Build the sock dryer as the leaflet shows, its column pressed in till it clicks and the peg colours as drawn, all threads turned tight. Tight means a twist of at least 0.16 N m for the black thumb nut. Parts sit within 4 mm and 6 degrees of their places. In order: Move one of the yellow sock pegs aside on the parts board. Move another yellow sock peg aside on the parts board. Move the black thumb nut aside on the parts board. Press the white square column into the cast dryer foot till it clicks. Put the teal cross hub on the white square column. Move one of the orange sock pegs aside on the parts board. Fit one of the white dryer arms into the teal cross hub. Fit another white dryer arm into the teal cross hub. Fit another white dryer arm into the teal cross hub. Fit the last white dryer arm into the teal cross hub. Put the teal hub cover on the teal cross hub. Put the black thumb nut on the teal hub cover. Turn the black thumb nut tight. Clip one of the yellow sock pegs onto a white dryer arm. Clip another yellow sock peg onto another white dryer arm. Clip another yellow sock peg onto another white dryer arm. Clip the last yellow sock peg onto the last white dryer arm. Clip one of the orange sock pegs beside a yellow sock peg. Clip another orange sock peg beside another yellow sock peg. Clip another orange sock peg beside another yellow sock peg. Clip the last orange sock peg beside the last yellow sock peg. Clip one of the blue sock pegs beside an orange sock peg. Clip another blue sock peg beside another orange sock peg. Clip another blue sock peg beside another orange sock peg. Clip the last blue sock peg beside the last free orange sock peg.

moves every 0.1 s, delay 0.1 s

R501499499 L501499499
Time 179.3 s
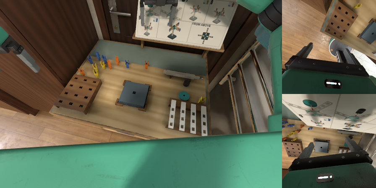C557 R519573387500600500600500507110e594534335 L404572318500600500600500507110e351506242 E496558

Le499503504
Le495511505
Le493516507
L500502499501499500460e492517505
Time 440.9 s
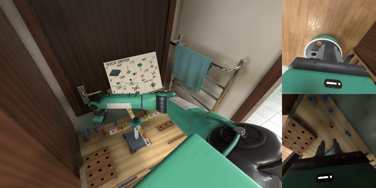C541 R440677370501600500515500599028e530608356 L430741158500600500436500577030e498626139 E462542

R485533508501512500500
R492521504501508500500
R497509502501504501500
hold
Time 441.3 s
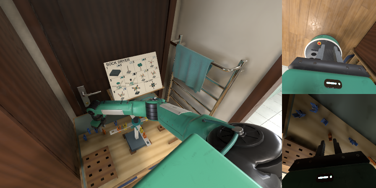C541 R434692374501600500534500594028e519613350 L430741158500600500436500577030e498626139 E462542

hold
hold
hold
hold
R501501500
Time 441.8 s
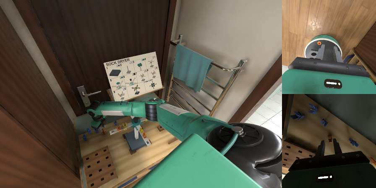C541 R434693374500600501535499594028e519613350 L430741158500600500436500577030e498626139 E462542

R501503501
R501506502
R501509502499501501500
R502514501
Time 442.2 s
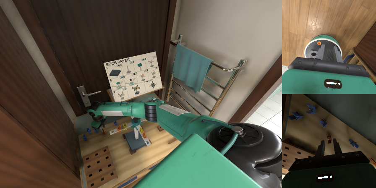C541 R434695375500600500535500594028e519614349 L430741158500600500436500577030e498626139 E462542

R501516499500500500500
R500510499
R500503499
hold
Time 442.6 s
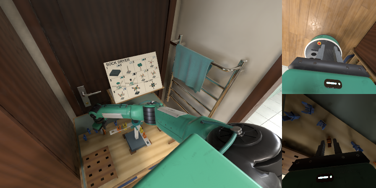C541 R434701375500600500535500594028e517616347 L430741158500600500436500577030e498626139 E462542

R501499499500500500479
hold
R501499500
hold
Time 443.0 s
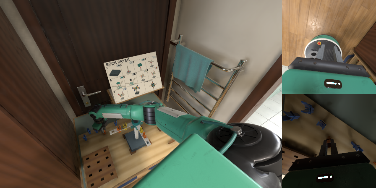C541 R434701375500600500535500594012e517616347 L430741158500600500436500577030e498626139 E462542

hold
hold
R501493499
R501485499
R502474500500501500500
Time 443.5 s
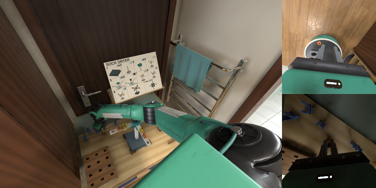C541 R434700375500600500535500594011e517616347 L430741158500600500436500577030e498626139 E462542

R505466501500503500500
R513461503500506500500e520486517
R520458504500510500500
R527451507499514500500
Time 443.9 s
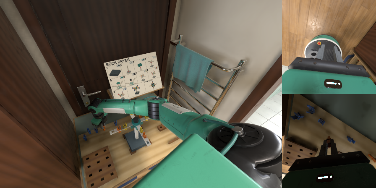C541 R436687376500600500540500592011e524612353 L430741158500600500436500577030e498626139 E462542

R531447507499517500500
R533444508499518500500
R534444508499518499500
R534447509499518499500e531479512
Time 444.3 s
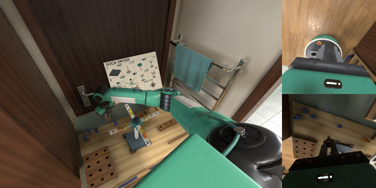C541 R448664379499600500560500580011e539605360 L430741158500600500436500577030e498626138 E462542

R535450509499518500500
R538462510499517500500
R542475511500516499500
R543490511500514499500
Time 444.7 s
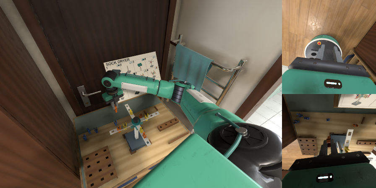C541 R463644384499600500578500562011e554597364 L430741158500600500436500577030e498626139 E462542

R540499510499512500500
R530502508499509500500
R519501504500506500500
R508500501
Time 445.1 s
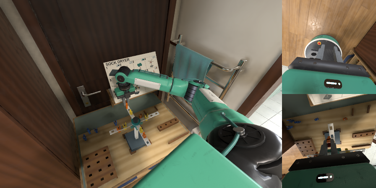C541 R479642388500600500588501547011e567595362 L429741158500600500436500577030e498626138 E462542

R502499499
R500499499
hold
hold
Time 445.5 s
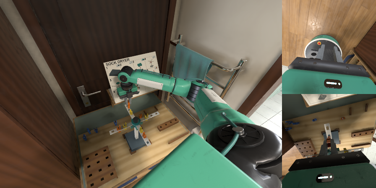C541 R482643389500600500589500545011e570595362 L429741158500600500436500577030e498626139 E462542

hold
hold
hold
hold
hold
R499499498
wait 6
R501503499
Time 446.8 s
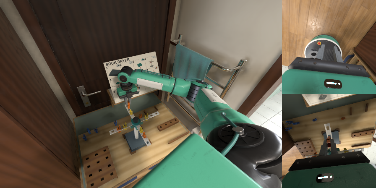C541 R481643389500600500589500545011e569595362 L429741158500600500436500577030e498626139 E462542

R502508498501499499500
R502511498
R501511498
R500514499
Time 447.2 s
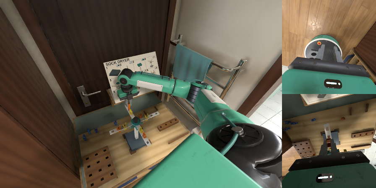C541 R482647388501600501589499546011e570596362 L429741158500600500436500577030e498626139 E462542

R500516499
R500516499
R500512498
R500506498
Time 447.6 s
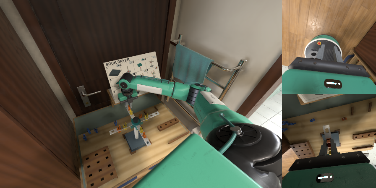C541 R482653389501600500589499546011e569599360 L429741158500600500436500577030e498626138 E462542

hold
R501500499
hold
R500500499500500500512
hold
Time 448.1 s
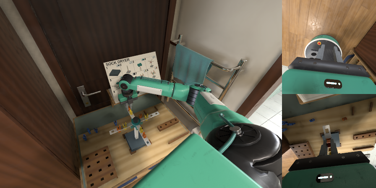C541 R482654389500600501589499546011e570599360 L429741158500600500436500577030e498626139 E462542

hold
hold
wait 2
R500493499
R501487499e501493503
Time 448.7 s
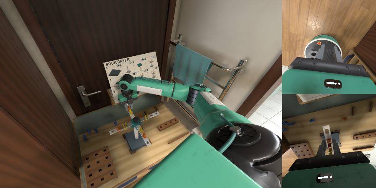C541 R482655388500600501589499546023e569600360 L429741158500600500436500577030e498626139 E462542

R502480500500501500500e502490504
R503477501500503501505
R506480506500507501500
R512488511498511501500
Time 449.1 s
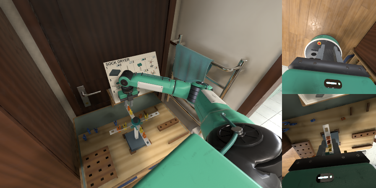C541 R483647389500600501590500544025e571596361 L429741158500600500436500577030e498626138 E462542

R516496517497516502500
R518504519497521503500
R518519519496526503500
R517533517495530503500
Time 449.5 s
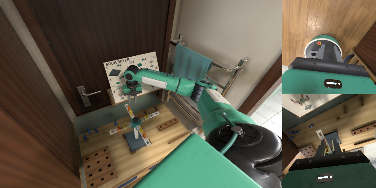C541 R489645396497600498597504522028e575595361 L429741158500600500436500577030e498626138 E462542

R516545516493534503500
R514552515492536503500e502517491
R514556514491537502500
R514555514491536502500
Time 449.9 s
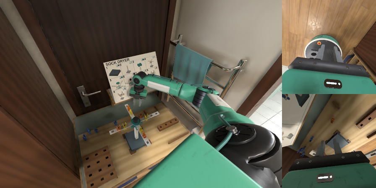C541 R496664404489599491596508473028e577602357 L429741158500600500436500577030e498626139 E462542

R513552512492534501500
R511546511492530500500
R507532508494521500500
R504519505497513500500
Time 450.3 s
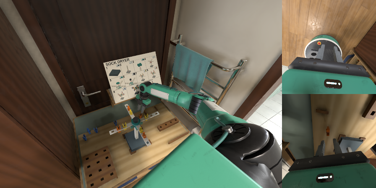C541 R501686409482597484571502429028e573610353 L429741158500600500436500577030e498626138 E462542

R502507501499506500500
hold
hold
R500499499
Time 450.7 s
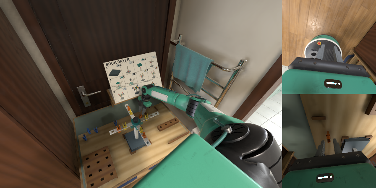C541 R503692411480596483562499421028e571613352 L429741158500600500436500577030e498626138 E462542

hold
hold
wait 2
R499500499
R498503498501500500500
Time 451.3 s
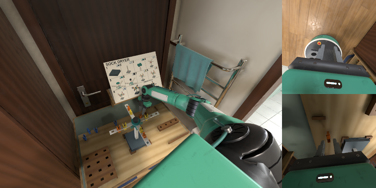C541 R503692411480597483562499421028e571613352 L429741158500600500436500577030e498626138 E462542

R497506498
R496509497
R496514496
R496517496
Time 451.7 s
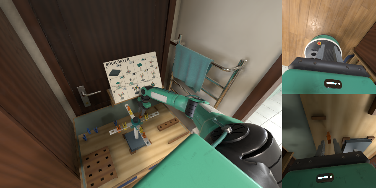C541 R501695411480597484562500421028e569614352 L429741158500600500436500577030e498626138 E462542

R497511497
hold
hold
R501498498501500500479
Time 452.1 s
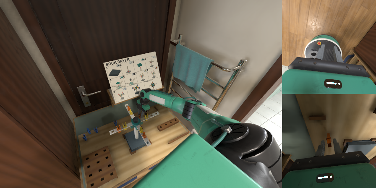C541 R500700410480597484562500421028e567616351 L429741158500600500436500577030e498626138 E462542

hold
R500499499
hold
hold
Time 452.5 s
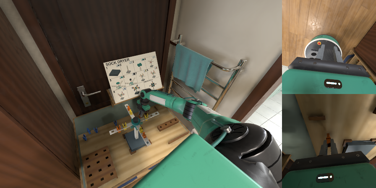C541 R500700410480597485562500421011e567616351 L429741158500600500436500577030e498626139 E462542

hold
R500493499
R500486499
R501475498e512489505
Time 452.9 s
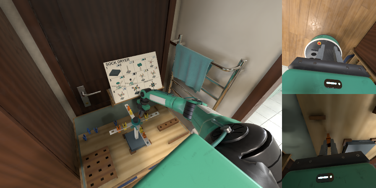C541 R500698410480597485562501421011e568616351 L429741158500600500436500577030e498626138 E462542

R501466496500501500500
R504460491499502500500
R507457485499503500500
R510451480500504500500
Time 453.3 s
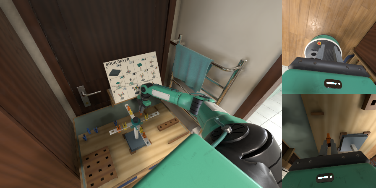C541 R502684407480597485560500420011e575611352 L429741158500600500436500577030e498626138 E462542

R512444477500504500500
R513441476499505500500e535472498
R512442476499505500500e532470498
R512445475499505500500
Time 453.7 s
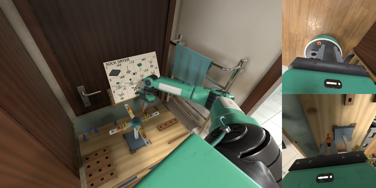C541 R507661399479597487554501416011e591601351 L429741158500600500436500577030e498626139 E462542

R512449474499504500500
R514461471499504501500
R515476469499504501500
R515489470499503500500
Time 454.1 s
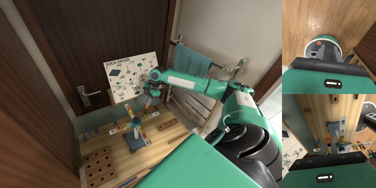C541 R512642387478597489549501413011e603589349 L429741158500600500436500577030e498626139 E462542

R514498472499502500500
R510502478499502500500
R506501486
R502500493
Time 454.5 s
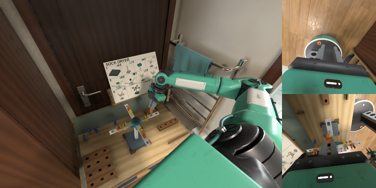C541 R517642377477597488546500411011e612581345 L429741158500600500436500577030e497626139 E462542

hold
hold
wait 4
R499504498
R499510497
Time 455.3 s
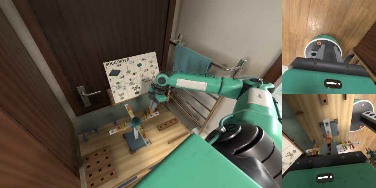C541 R518642376477597488546500411011e613580344 L429741158500600500436500577030e498626139 E462542

R499512497
R499511498
R499512498
R499513499
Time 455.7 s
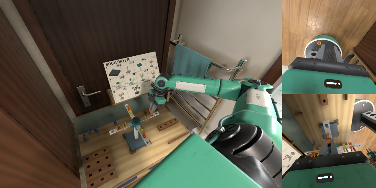C541 R518647376477597488546500411011e613582344 L429741158500600500436500577030e498626139 E462542

R499513500
R499512500
R499508500
R499505500
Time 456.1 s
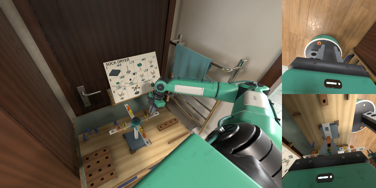C541 R517652376478597488546499411011e612584344 L429741158500600500436500577030e497626139 E462542

hold
hold
hold
R499500499500500500512
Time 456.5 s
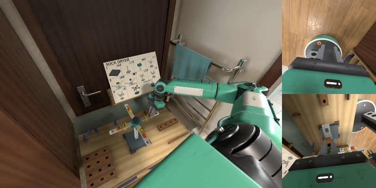C541 R517654376477597488546500411011e612585344 L429741158500600500436500577030e497626139 E462542

hold
hold
hold
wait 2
R501492500
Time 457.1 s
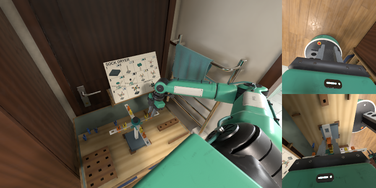C541 R517654376477597488546500411023e612585344 L429741158500600500436500577030e498626139 E462542

R502486501501500500505
R500479502
R493477503501500499500
R476482506502499496500
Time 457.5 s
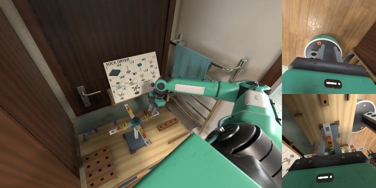C541 R518649377477597489546500411028e612583344 L429741158500600500436500577030e497626139 E462542

R459490508504498495500
R445495511505497493500
R438497512505496492500e432531527
R435498512506496492500
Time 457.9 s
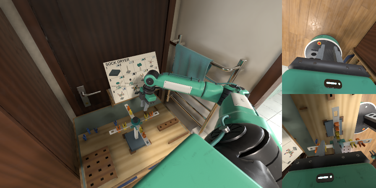C541 R503644381484599493548501412028e596594351 L429741158500600500436500577030e497626139 E462542

R438501511507497492500
R445513509506497492500
R453528508506496492500
R462543507506496492500
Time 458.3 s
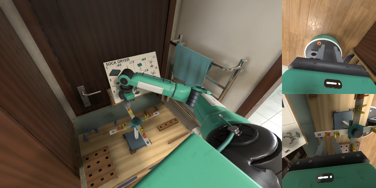C541 R477646386497600500553502415028e567603359 L429741158500600500436500577030e498626139 E462542

R468553506506497493500
R471559506506497493500e455516492
R473560505506496492500e453514490
R474556505505496492500e452513487
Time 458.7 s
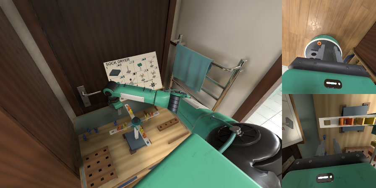C541 R462668390508599508557502418028e545609358 L429741158500600500436500577030e498626139 E462542

R476551504505497493500e453512485
R483538503504498496500e464508487
R491523502503499498500
R497511501
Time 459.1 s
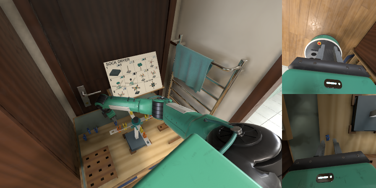C541 R452688392518597514561500421028e527614352 L430741158500600500436501577030e499626138 E462542

hold
R501500499500499500500
hold
hold
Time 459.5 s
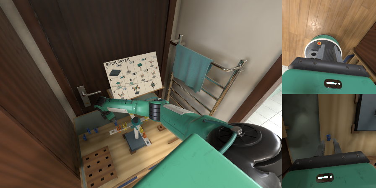C541 R451692392519597515562501421028e523615351 L430741158500600500436500577030e498626139 E462542

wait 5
R501499500
hold
R501499500
hold
hold
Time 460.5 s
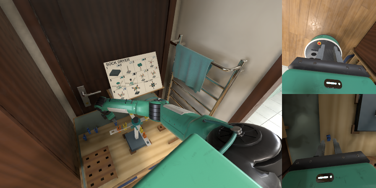C541 R451692393519597515562500421028e524615351 L430741158500600500436500577030e498626139 E462542

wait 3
R502501500
R502504501
R503507502
R503510502
R504515503
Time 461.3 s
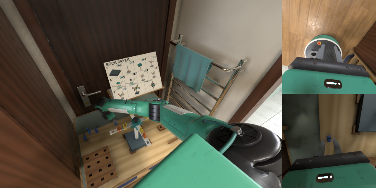C541 R452694393519597515562500421028e523615350 L430741158500600500436500577030e498626139 E462542

R504517502
R504511501
R502503500
hold
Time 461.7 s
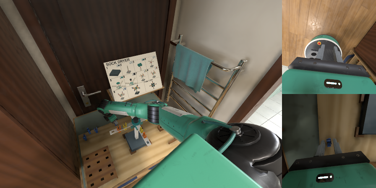C541 R453700394519597515562500421028e522617348 L430741158500600500436500577030e498626139 E462542

R501499499500501500479
hold
R500500499500500500500
hold
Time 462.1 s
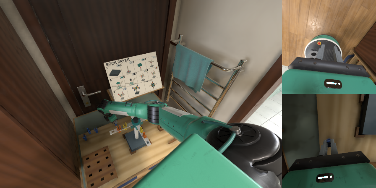C541 R453700395519597515561500421011e522617348 L430741158500600500436500577030e498626139 E462542

hold
hold
R500494500
R501486499
R502474499
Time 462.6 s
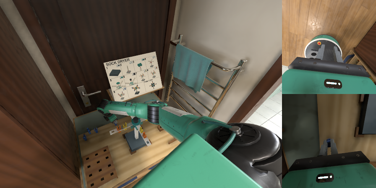C541 R453698395519597515562500421011e522617349 L430741158500600500436500577030e498626139 E462542

R504466499
R509460498500501500500e519487514
R515456497500502500500e524485516
R519450496499502500500
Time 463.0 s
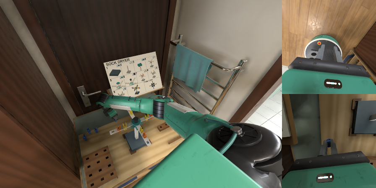C541 R456684394519597516561501421011e529613353 L430741158500600500436500577030e498626139 E462542

R523444495499502500500
R524441495500503499500
R524441495500503499500e525480513
R523440495499503499500e523478512
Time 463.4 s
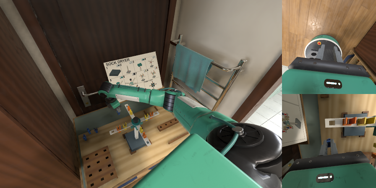C541 R464660392519597515558501419011e542607359 L429741158500600500436500577030e498626138 E462542

R524440494499503500500e522476511
R525440495500503500500e524463515
R527445494500503499500e527450517
R533454493499503499500e533448513
